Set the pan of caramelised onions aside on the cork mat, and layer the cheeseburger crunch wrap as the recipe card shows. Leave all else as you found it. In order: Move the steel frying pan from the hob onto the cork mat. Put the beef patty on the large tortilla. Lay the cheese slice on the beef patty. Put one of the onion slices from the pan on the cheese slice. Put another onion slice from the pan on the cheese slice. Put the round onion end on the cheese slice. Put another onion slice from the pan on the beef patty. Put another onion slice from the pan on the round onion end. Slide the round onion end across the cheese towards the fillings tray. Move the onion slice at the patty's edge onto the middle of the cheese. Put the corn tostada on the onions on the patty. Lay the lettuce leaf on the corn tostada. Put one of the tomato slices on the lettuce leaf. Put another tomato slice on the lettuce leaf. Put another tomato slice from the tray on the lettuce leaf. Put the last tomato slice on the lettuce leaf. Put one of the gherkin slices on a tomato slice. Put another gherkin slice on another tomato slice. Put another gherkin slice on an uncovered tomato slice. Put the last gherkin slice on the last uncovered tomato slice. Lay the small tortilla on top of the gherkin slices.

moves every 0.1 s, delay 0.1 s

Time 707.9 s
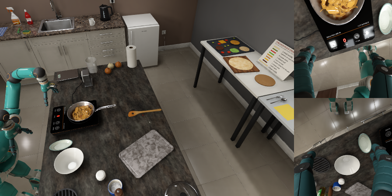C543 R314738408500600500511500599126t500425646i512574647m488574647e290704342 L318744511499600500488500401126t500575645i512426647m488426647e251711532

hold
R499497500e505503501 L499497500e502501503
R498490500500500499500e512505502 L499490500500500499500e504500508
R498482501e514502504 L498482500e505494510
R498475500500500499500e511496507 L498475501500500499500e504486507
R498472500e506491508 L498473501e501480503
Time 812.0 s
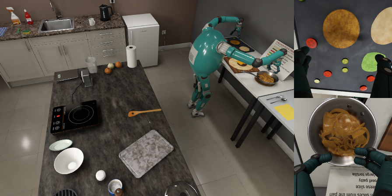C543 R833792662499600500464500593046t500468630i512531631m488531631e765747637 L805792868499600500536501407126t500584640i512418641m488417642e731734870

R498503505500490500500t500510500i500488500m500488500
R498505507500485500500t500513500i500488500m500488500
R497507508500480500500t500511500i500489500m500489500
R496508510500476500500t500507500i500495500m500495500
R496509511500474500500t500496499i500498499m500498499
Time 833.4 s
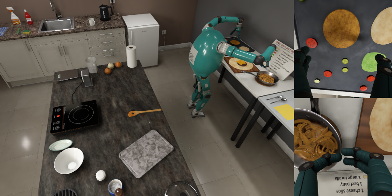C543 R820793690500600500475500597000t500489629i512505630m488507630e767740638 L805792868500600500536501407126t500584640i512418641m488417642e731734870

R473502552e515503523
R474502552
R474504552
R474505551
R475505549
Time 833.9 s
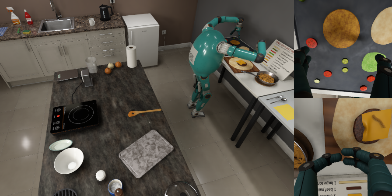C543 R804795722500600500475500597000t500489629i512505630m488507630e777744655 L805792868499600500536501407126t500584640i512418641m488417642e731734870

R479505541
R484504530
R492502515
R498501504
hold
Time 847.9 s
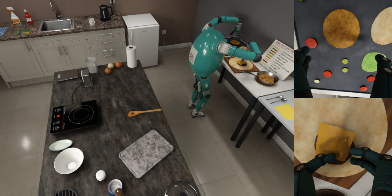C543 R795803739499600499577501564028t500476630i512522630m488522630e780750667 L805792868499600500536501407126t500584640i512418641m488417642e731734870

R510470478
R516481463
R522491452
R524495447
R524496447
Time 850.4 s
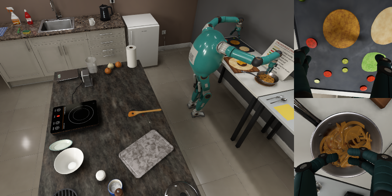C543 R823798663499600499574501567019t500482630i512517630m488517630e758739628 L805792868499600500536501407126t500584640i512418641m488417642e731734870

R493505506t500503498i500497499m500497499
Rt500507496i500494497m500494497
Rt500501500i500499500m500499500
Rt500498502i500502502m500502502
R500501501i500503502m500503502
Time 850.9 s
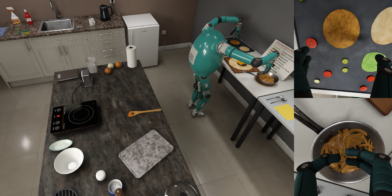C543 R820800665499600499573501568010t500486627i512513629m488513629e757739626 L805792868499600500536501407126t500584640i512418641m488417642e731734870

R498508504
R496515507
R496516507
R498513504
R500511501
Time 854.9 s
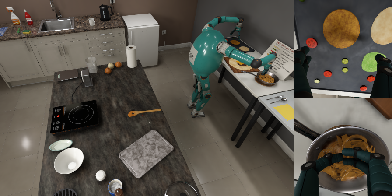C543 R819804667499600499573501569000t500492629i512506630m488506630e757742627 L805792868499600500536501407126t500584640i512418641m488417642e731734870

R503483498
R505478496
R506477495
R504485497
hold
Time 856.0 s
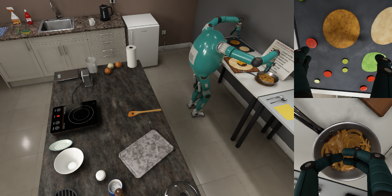C543 R820798666499600499574501568000t500491629i512507630m488507630e757739627 L805792868500600500536501407126t500584640i512418641m488417642e731734870

R496525502500502500500i500508500m500508500e498506499
R498519500
R500513500m500502500
R500508500i500501500
hold
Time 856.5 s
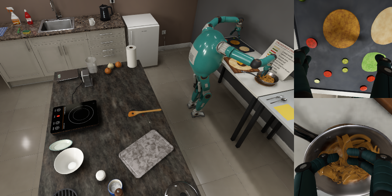C543 R819810666499600499575501566016t500483630i512516630m488516630e757743627 L805792868499600500536501407126t500584640i512418641m488417642e731734870

hold
hold
hold
R500501500t500506500i500495500m500495500
R500502500
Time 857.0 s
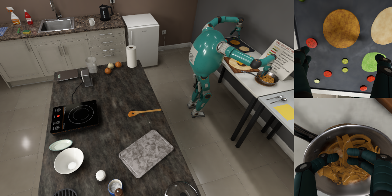C543 R819810666499600499575501566016t500483630i512516630m488516631e756744627 L805792868499600500536501407126t500584640i512418641m488417642e731734870

R500502500i500495500m500495500
R500502500t500504500i500495500m500495500
R500502500t500503500i500495500m500495500
R500502500t500504500i500495500m500495500
Rt500500499i500499500m500500499
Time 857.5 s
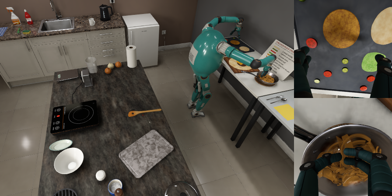C543 R819811666499600499575501566002t500489630i512509631m488508631e756744627 L805792868500600500536501407126t500584640i512418641m488417642e731734870

Rt500501498i500499499m500500499
hold
Rt500502499i500497499m500498500
hold
hold
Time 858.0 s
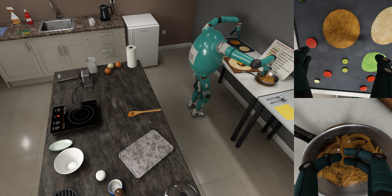C543 R819811666499600499575501566002t500489629i512509631m488508630e756744627 L805792868499600500536501407126t500584640i512418641m488417642e731734870

hold
R499499501
R499497501m500499499
R500496500i500498498
hold
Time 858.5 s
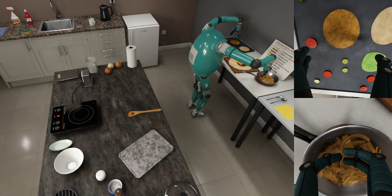C543 R819810666499600499575501566001t500490629i512508631m488507630e756744627 L805792868499600500536501407126t500584640i512418641m488417642e731734870

R500498500
R500498500
R501498500
R500498500
R500498500t500501500i500499500
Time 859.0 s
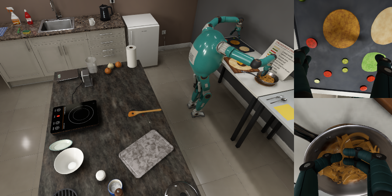C543 R819809666499600499575501566000t500490629i512508630m488507630e756743627 L805792868500600500536501407126t500584640i512418641m488417642e731734870

R500498500
R500498500
R500498500
R500497500
R500496500
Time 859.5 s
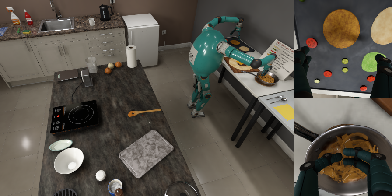C543 R819808667499600499575501566000t500490630i512508630m488507630e756743627 L805792868499600500536501407126t500584640i512418641m488417642e731734870

R500492500
R500488499
R502484498t500501499i500499500
R504482498
R506479497
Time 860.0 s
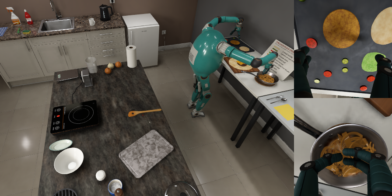C543 R819801666499600499575501566000t500491629i512507630m488507630e756741626 L805792868500600500536501407126t500584640i512418641m488417642e731734870

R506478497
R504486498
R501495499
hold
hold
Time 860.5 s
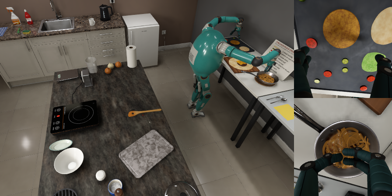C543 R821794665499600499575501566000t500491629i512507630m488507630e757738627 L805792868499600500536501407126t500584640i512418641m488417642e731734870

R504503500500490500500
R509505499500479500500t500498500i500502500m500502500
R513507498500470500500t500495501i500506501m500506501
R516507497500463500500t500493501i500508501m500508501
R517508498500460500500i500507500m500507500
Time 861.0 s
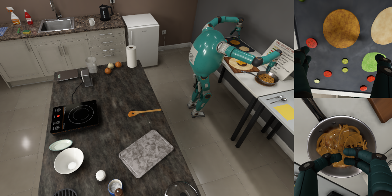C543 R826797664499600499547501588005t500488629i512510631m488510630e759739629 L805792868499600500536501407126t500584640i512418641m488417642e731734870

R516508498500462499500m500504500e509502510
R513506498500469499500m500502500e507500508
R510504499500477500500t500499500
R505503500500488500500
R501501500500496499500
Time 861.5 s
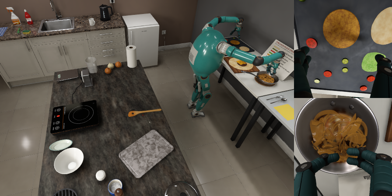C543 R833800663499600499492501600014t500484630i512515630m488515630e764741635 L805792868499600500536501407126t500584640i512418641m488417642e731734870

hold
R500500500500500500500
hold
hold
R503510500500494500500
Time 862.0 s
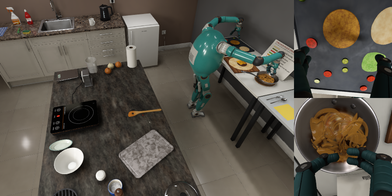C543 R833800663499600499490501600015t500484630i512515630m488515630e764741635 L805792868499600500536501407126t500584640i512418641m488417642e731734870

R506521501500489500500
R505525501500492500500
R502522500
R500518500
R500513500
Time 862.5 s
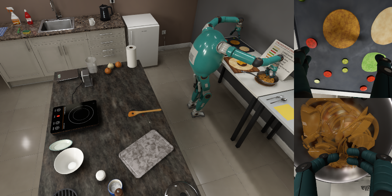C543 R834811664499600499479501598015t500484630i512515630m488515630e765747637 L805792868499600500536501407126t500584640i512418641m488417642e731734870

R500507500
hold
hold
hold
hold
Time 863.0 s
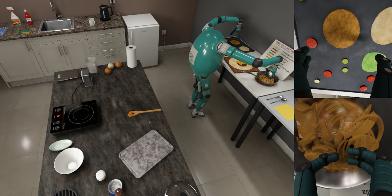C543 R834813664499600499480501598015t500484630i512515630m488515630e765748637 L805792868500600500536501407126t500584640i512418641m488417642e731734870

hold
R500501500t500503500i500498500m500498500
R500502500t500505500i500495500m500495500
R500503500t500505500
R500503500t500504500i500495500m500496501
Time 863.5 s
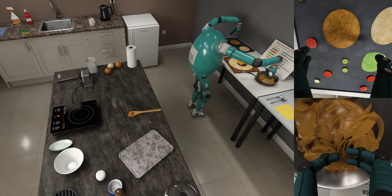C543 R834814664499600499480500598007t500488630i512512630m488511630e765748637 L805792868500600500536501407126t500584640i512418641m488417642e731734870

R500503500t500504500i500495500m500496501
R500503500i500495500m500496501
Rt500499500i500500501m500501501
R500503499t500501498i500499499m500500499
hold
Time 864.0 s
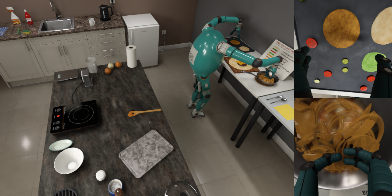C543 R834814664499600500480500598002t500489630i512509631m488508630e765748637 L805792868499600500536501407126t500584640i512418641m488417642e731734870

Rt500502499i500498499m500499500
hold
hold
R500500499t500501500
R500498499
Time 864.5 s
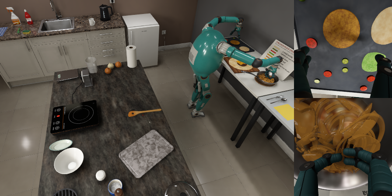C543 R834814664499600500480500598001t500490629i512508630m488508630e765748637 L805792868499600500536501407126t500584640i512418641m488417642e731734870

R500497500i500499500
R500496500
R500497500
R500498501
R501498501
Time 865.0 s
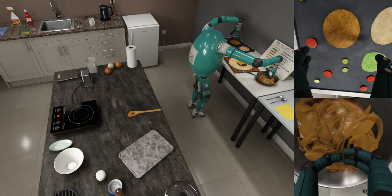C543 R834812664499600499480501598000t500491629i512507630m488508630e765747637 L805792868500600500536501407126t500584640i512418641m488417642e731734870

R501498500
R500498500
hold
R500499500
R500498500
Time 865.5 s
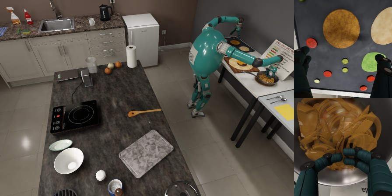C543 R835812664499600499480501598000t500491629i512507630m488508630e765747637 L805792868500600500536501407126t500584640i512418641m488417642e731734870

R500496500
R500494500
R500491500
R499487500
R498480499
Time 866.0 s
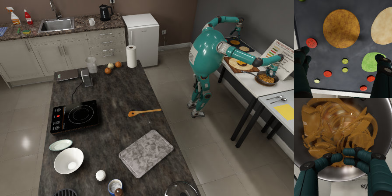C543 R834807664499600499480501598000t500491629i512507630m488508630e765745637 L805792868499600500536501407126t500584640i512418641m488417642e731734870

R497475498
R497472498
R497475498
R498484499
hold
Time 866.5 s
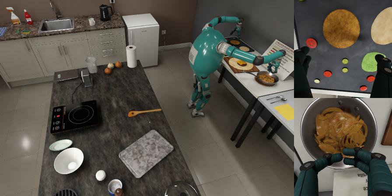C543 R833795663500600499480501598000t500491629i512507630m488508630e764740635 L805792868500600500536501407126t500584640i512418641m488417642e731734870

hold
hold
R501512500e500502500
R502524499t500498500i500502500m500501500e501507501
R501530499t500495500i500505500m500505500
R501528500t500494500i500507500m500507500
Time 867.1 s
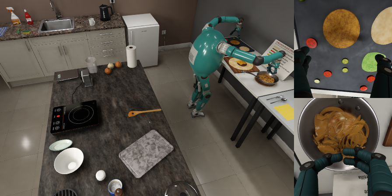C543 R833799663499600499480500598000t500491629i512508630m488508630e765741635 L805792868499600500536501407126t500584640i512418641m488417642e731734870

R501523500t500495500
R500519500t500497501
R500515500
R500511499
R500506500
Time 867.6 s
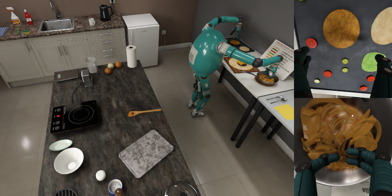C543 R834812663499600499480501598014t500484630i512514630m488515630e765747636 L805792868500600500536501407126t500584640i512418641m488417642e731734870

hold
hold
hold
hold
hold
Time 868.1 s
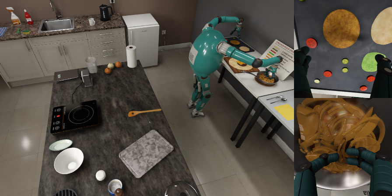C543 R834813663499600499480501598014t500484630i512515630m488515630e765747636 L805792868500600500536501407126t500584640i512418641m488417642e731734870

Rt500507500i500495500m500495500
R500502500
Ri500495500
R500503500t500504500i500495500m500495500
R500503500t500503500i500495500m500496501
R500503499t500499499i500499500m500500501
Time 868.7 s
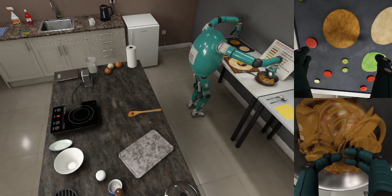C543 R834814663499600499480501598002t500491630i512509631m488510630e765748636 L805792868500600500536501407126t500584640i512418641m488417642e731734870

Rt500501498i500499499m500499499
hold
Rt500503499i500498499m500498499
hold
hold
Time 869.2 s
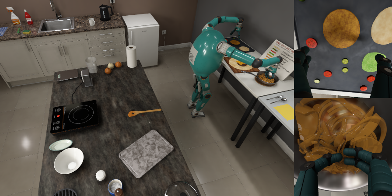C543 R834814663499600499480500598001t500491629i512509630m488509630e765748636 L805792868499600500536501407126t500584640i512418641m488417642e731734870

hold
hold
R500502500
R500500500
Rt500502499
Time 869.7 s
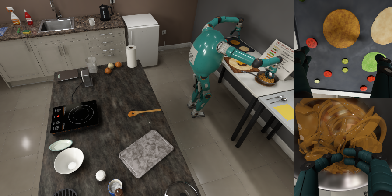C543 R834814663499600499480500598001t500491629i512509630m488509630e765748636 L805792868499600500536501407126t500584640i512418641m488417642e731734870

R500499500
R499498500
R500498500
R500498500i500499500
R500498500
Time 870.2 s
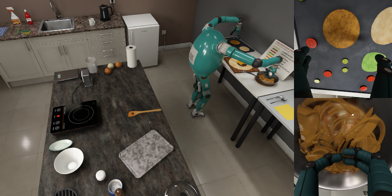C543 R834813663499600499480501598000t500492629i512507630m488508630e765747636 L805792868500600500536501407126t500584640i512418641m488417642e731734870

R500498500t500501500i500499500
R500498500
R500495500m500499500
R500491500i500499500
R500489500
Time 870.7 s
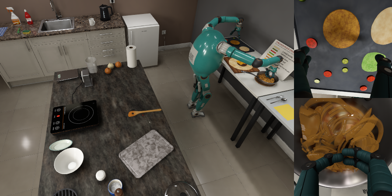C543 R834812663499600499480501598000t500493628i512506630m488507630e765747636 L805792868500600500536501407126t500584640i512418641m488417642e731734870

R500487500t500501500
R499489499
Rm500499500
Ri500499500
hold
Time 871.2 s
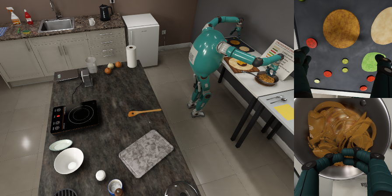C543 R833806662499600499480501598000t500494628i512505630m488506630e764744635 L805792868499600500536501407126t500584640i512418641m488417642e731734870

R500497500t500499500i500501500m500501500
R500492500t500493502i500507501m500507501
R500486500t500486503i500514501m500514501
R500482499t500485501i500515501m500515501
R500481498i500511500m500511500
